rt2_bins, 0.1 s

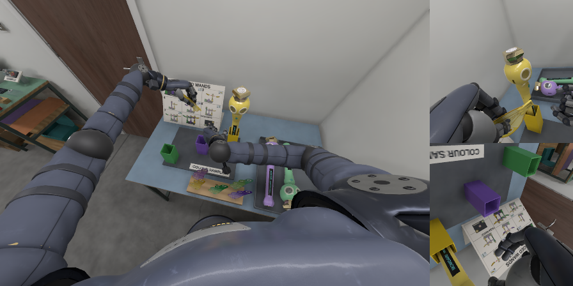R 503 -157 282, 65 -68 -34, 50 72 -49, 33, tips 15 22 124, 24 70 125, 6 71 125, -10 40 66, -21 39 59. L 631 -61 363, -25 -33 -91, -26 93 -27, 0, tips 16 -42 124, 21 -52 126, 4 -50 123, -12 -47 122, -28 -50 109. Base. Head -16 57. Camera 119 -20 810, 52 -15 -84, -28 -96 0

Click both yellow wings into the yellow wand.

0 120 136 131 129 149 139 163 128 128 128 128 128 128 128 128 128 128 128 128 128 128 128 136 117 129 141 129 145 255 128 128 128 128 128 128 128 128 128 128 128 128 128 128 128 128 128 128 128 128
